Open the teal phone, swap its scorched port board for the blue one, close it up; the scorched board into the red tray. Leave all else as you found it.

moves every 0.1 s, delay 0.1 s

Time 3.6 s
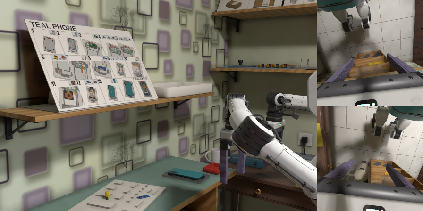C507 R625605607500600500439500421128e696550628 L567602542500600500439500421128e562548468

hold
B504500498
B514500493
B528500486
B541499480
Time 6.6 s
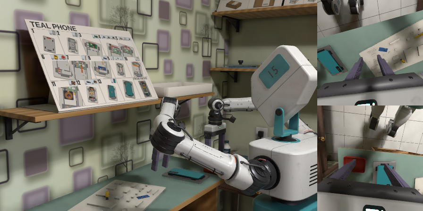C507 R566618644501600499438500421110e640551655 L500609587485598511434499425055e508559506

R446516496500494501500 L453509482505495506500
R448515501500494501500 L453509482504494506500
R457512505501496502500 L453510482504494506500e501515480
R469508506501498502500 L452510483505495507500e502514481
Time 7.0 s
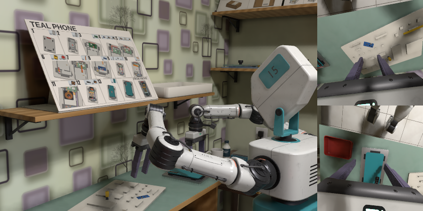C507 R543625641501600499446500416110e617561644 L480613578476596517440499420055e507568495

R484504505501499501500 L452509485505495506500e501513486
L453510488504495505500
L461509492503496505500
L472506496502498504500
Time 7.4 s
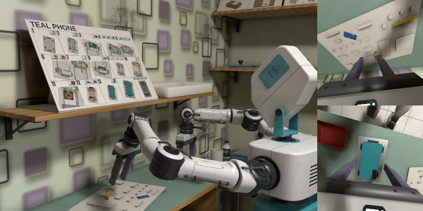C507 R535627642501600500448500414110e609566638 L459618571467592521447500415055e507573489

L486502499501499502500
L496500500
hold
hold
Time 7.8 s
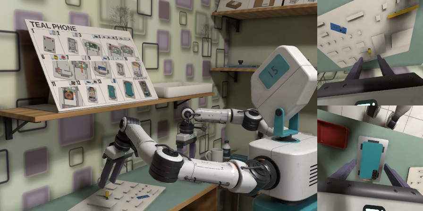C507 R535627642500600500448500414110e609566638 L451619570464591522448500414055e507575489

hold
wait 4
R500507499500500500484 L500518500500500500475
R500513499500499500480 L500534500501500500469
R499514499 L500530499
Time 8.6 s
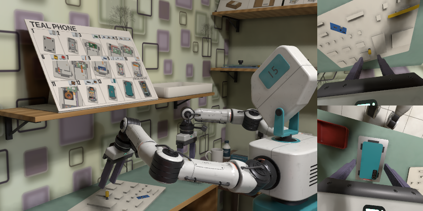C507 R535628642500600500448500414110e610566639 L451622570464591522448500414055e507576489

R500510499 L500515499
R501505500 L501505500
hold
L500501500
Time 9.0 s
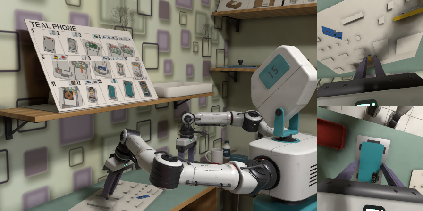C507 R535632642500600500449500414090e610568640 L451630570464590522448500414024e507579487

R499500500499500500460 L500500500500500500476
R499500500499500500460 L500500500
R499500500500500501490
R500500500500500501490
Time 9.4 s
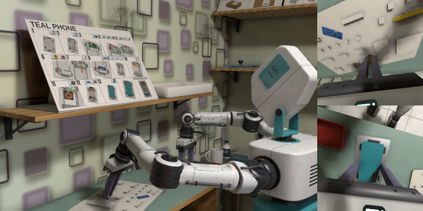C507 R535632642500600500449500414079e610568640 L452631570464590522448500414012e507579487

R500500500500500500490
hold
hold
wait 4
R499486500
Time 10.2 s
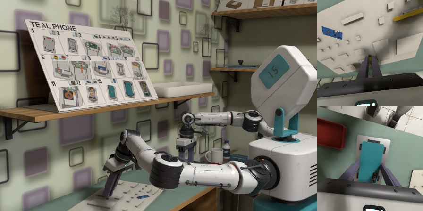C507 R535632642500600500449500414078e610568640 L452631570464590522448500414012e507579487

R499475500
R501479499
hold
hold
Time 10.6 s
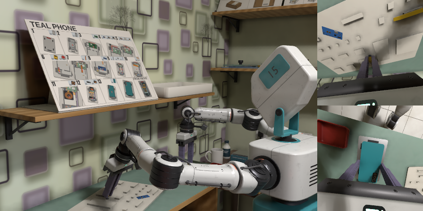C507 R535625642500600500449500414078e610565638 L452631570464590522448500414012e507579487

hold
hold
R508500511500502500500 L499500499505500497500
R516500522500503500500 L499499498510500494500
R524499533499504501500e525492524 L499499498512500493500
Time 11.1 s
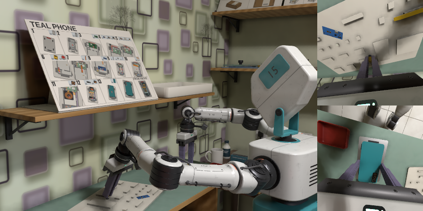C507 R536625644500600500448500415078e611565639 L451631570465590525449504414012e507580486

R530500539500505500500 L499498499512500493500
R532500541500506500500 L499494499507500495500
R532500541500506499500 L502491501
R532500542500506499500 L512491508
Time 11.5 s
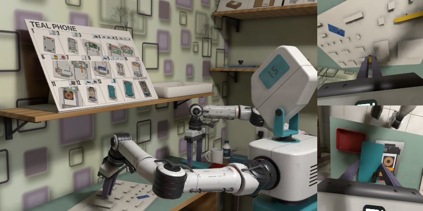C507 R548625660499600500442499419078e623562651 L451630569474588539450522416012e509584481

R532500541500505499500 L523493515499500501500
R532500542500505500500 L534494522498500502500e499490505
R532500542500506500500 L541494527497500501500
R532500542500506500500 L545494529497500501500
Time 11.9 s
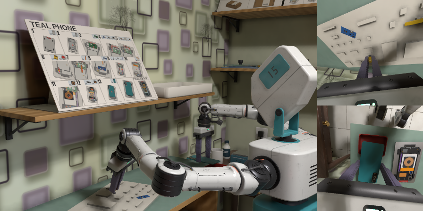C507 R561625678500600500435499424078e634563659 L460626575472588537450520416012e509581483

R531500541500506500500 L545495529498500501500
R531500541501506499500e515502506 L545495528498501501500
R531500540501505499500e511502505 L545496528498501501500e497478527
R525500533500504500500 L544497529498500501500e498476531
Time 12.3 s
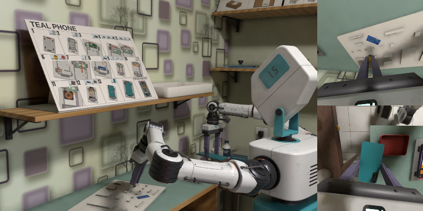C507 R575625696500600499429499430078e642565663 L479624588470589534449515415012e506574491

R518501524500503500500 L545497529498500501500e499476535
R509500513 L545498529498500501500e501477539
L545498529498501501500e504477542
L545498529498501501500e508478544
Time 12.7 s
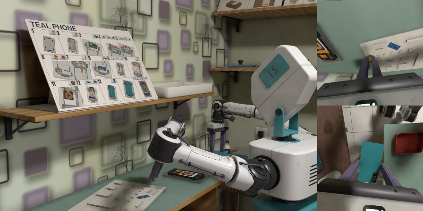C507 R583625707500600499426499433078e644566665 L499622601468590531449511414012e506563507

L544498528498500501500e511479546
L544499529498500501500e514481547
L545500529498500501500e518483548
L545500529498501501500e522486547
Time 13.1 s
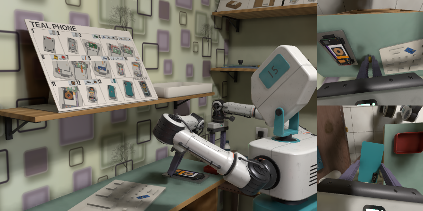C507 R583625707500600500426500433078e644566665 L518622614466590527449506414013e511554527

L544500529498501501500
L544501528498500501500
L543502528498500501500
L535502523
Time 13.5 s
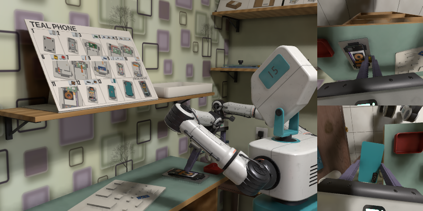C507 R583625707500600500426500433078e644566665 L537622627464590524449502414013e521549548

L525503516500501501500
L513504508
L504505503500500500500
hold
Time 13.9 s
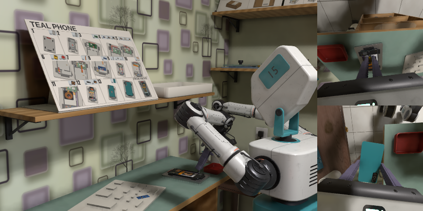C507 R583625707500600500426500433078e644566665 L549623634463590522448500414013e529549560

hold
L500500500
hold
hold
L500504500
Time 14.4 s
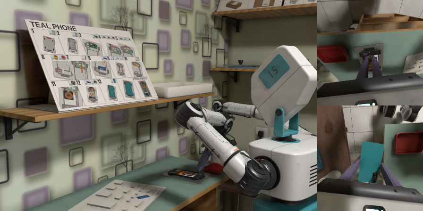C507 R583625707500600500426500433078e644566665 L549624634463590522449500414013e529549560

L500508499
L500510499
L500508500e501500501
L500505500
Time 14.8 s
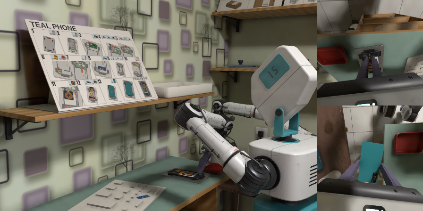C507 R583625707500600500426500433078e644566665 L549628634463590522449500414013e529550561

hold
hold
L500493500
L499486500
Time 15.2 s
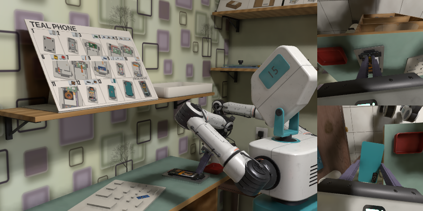C507 R583625707500600500426500433078e644566665 L549628634463590522449500414013e529550561

L500488500
hold
hold
hold
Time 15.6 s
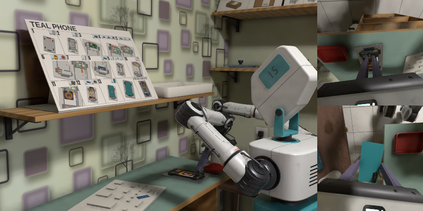C507 R583625707500600499426500433078e644566665 L549624634463590522449500414013e530549560

L495491491
L490484481
L485487472
L482496467
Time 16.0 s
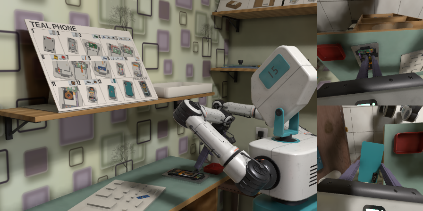C507 R583625707500600499426499433078e644566665 L546620629463590523449500414013e527547555

L481508465
L482518465e482504471
L486524471
L490525480
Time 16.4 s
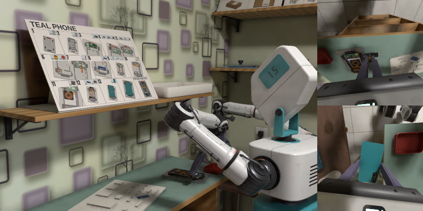C507 R583625707500600499426499433078e644566665 L538624614463590523449501414013e519548542

L495522489
L498515496501500500500
L500508499506500496500
L499503499512500492500
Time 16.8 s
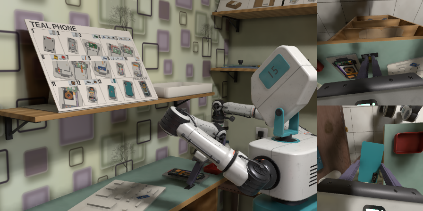C507 R583625707500600499426499433078e644566665 L536632610463590524449502414013e515551538

L499503498515500490500
L499503498514500490500
L499503499508500494500
hold
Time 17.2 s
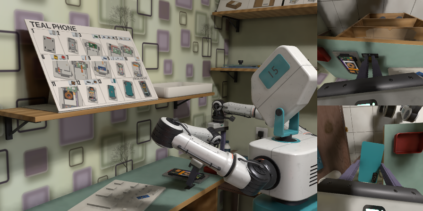C507 R583625707500600500426499433078e644566665 L536632609475586543450527418013e508558523

hold
hold
R500500500 L500497500
L500492502
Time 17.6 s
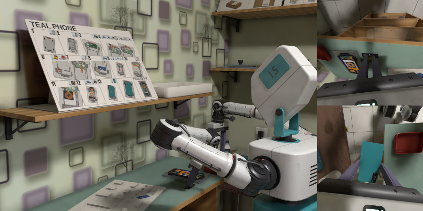C507 R583625707500600500426500433078e644566665 L536632609475586543450527418013e508559522

L497488512498500501500e506490510
L493487524496500502500e510487523
L490487537494500503500e513488536
L488487545494500505500e516490544
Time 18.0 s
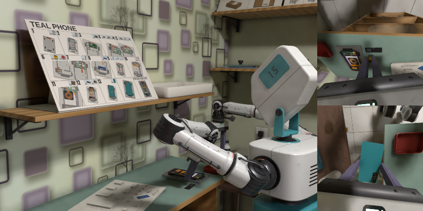C507 R583625707500600500426500433078e644566665 L534627616473588539450522416013e510555526

L488489548494500505500
L488491548494500505500
L487495548494500505500
L488497546494500505500
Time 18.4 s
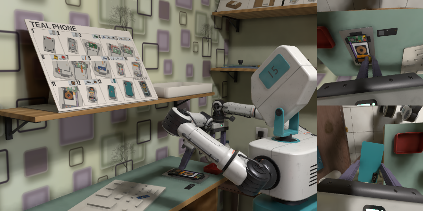C507 R583625707500600500426500433078e644566665 L528623637468590529449509414013e517553547

L490500538495500505500
L493502527497501504500
L496504515
L498505505500500501500
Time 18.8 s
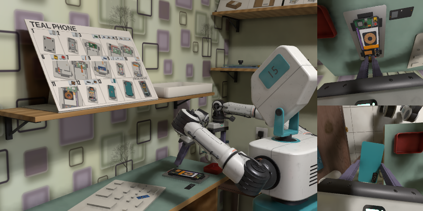C507 R583625707500600500426500433078e644566665 L525623651463590522448500414013e527556564

L499504500
hold
hold
hold
hold
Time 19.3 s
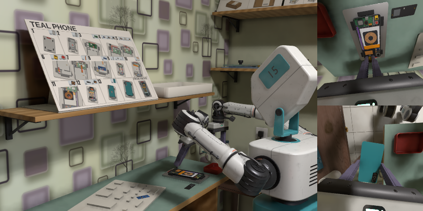C507 R583625707500600499426500433078e644566665 L524624651463590522449500414013e527557565

L500504501
L499508501
L499509500
L500508499
hold
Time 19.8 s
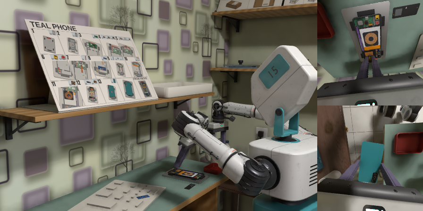C507 R583625707500600499426500433078e644566665 L524627652462590522449500414013e527558565

hold
hold
L501493500
L501486500
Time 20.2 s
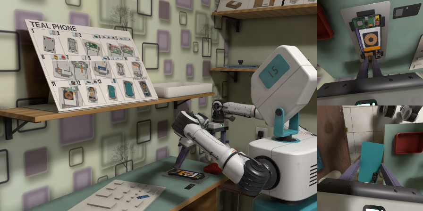C507 R583625707500600500426500433078e644566665 L524628651462590522449500414013e526559565

L501487500
hold
hold
hold
L488488508
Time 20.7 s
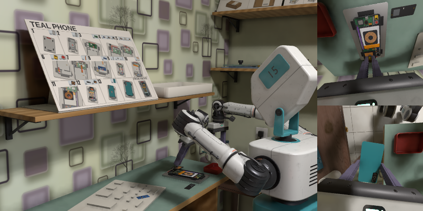C507 R583625707500600499426500433078e644566665 L524624651463590522449500414013e527557565

L475480516
L464492522
L459510525
L464526523
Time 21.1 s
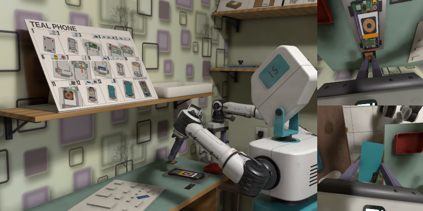C507 R583625707500600500426500433078e644566665 L515619657463590522449500414013e529560568

L474532517
L486527509
L495518503502500500500
L499509499507500496500e484497485
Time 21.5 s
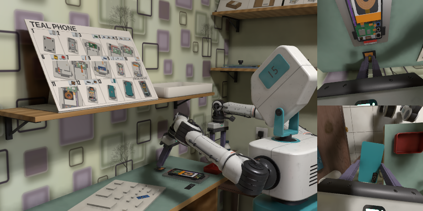C507 R583625707500600500426500433078e644566665 L503630664463590522449500414013e530570574

L499503498512500493500
L499503497515500490500
L499503497514500490500
L500504498508500493500
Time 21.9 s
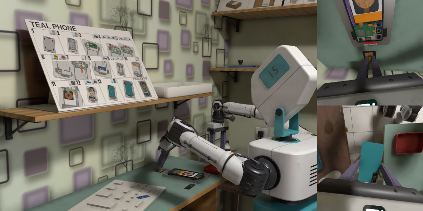C507 R583625707500600499426499433078e644566665 L503632664470588537449518416013e520568564

hold
L501503500
hold
L500502500
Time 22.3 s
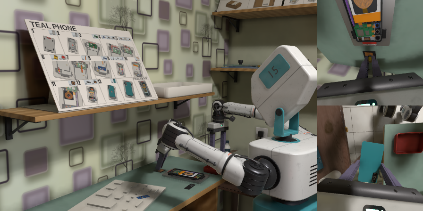C507 R583625707500600500426500433078e644566665 L502632664475586543451527417013e516569559

L500497500
L502492499
L510486493498500502500
L520484485495500503500
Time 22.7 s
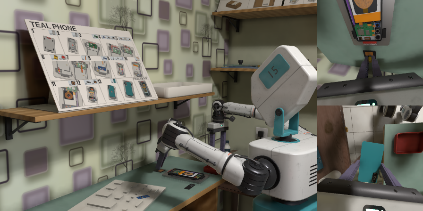C507 R583625707500600499426500433078e644566665 L503631663475587543450527417013e517568559

L530484478492500505500
L537487473490500506500
L540490471490500506500
L538494472490500505500
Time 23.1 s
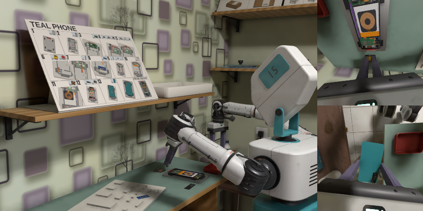C507 R583625707500600499426500433078e644566665 L515624655469589534449515415013e520560558

L531499477491500504500
L523503483493499503500
L512506491
L504507497
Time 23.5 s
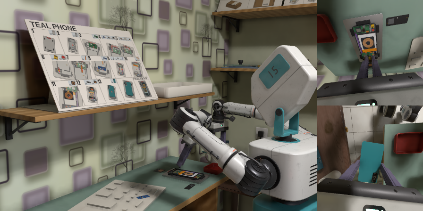C507 R583625707500600499426500433078e644566665 L528623645463590523449501414013e525554560

hold
hold
hold
hold
hold
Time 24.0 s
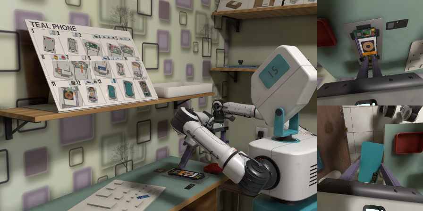C507 R583625707500600500426500433078e644566665 L529625644463590523449500414013e525554560

L501504500
L501508500e502499501
L501510500e501500501
L501507500500501500500
L500504499
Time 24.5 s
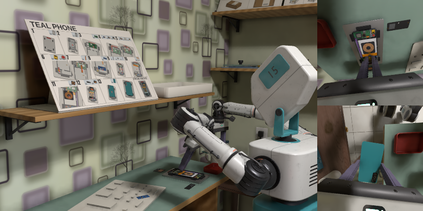C507 R583625707500600499426500433078e644566665 L530627644463590523449500414013e526554561

L499502499
hold
hold
L499493500
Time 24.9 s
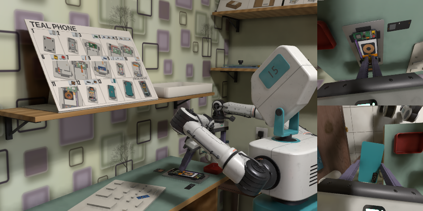C507 R583625707500600500426500433078e644566665 L530628644463590523448501415013e525555561

L499486500
L500487500
hold
hold
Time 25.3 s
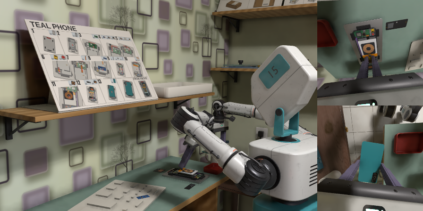C507 R583625707500600499426500433078e644566665 L530624644463590523448500414013e526554560

hold
L486496497
L471494494
L458496491
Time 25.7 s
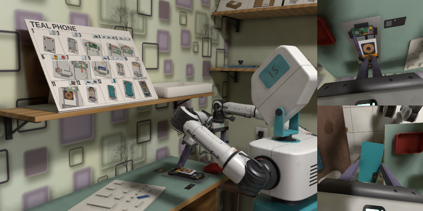C507 R583625707500600499426499433078e644566665 L526623643463590523448500414013e525554559

L451501489
L447507488
L448512489500499501500
L457514491
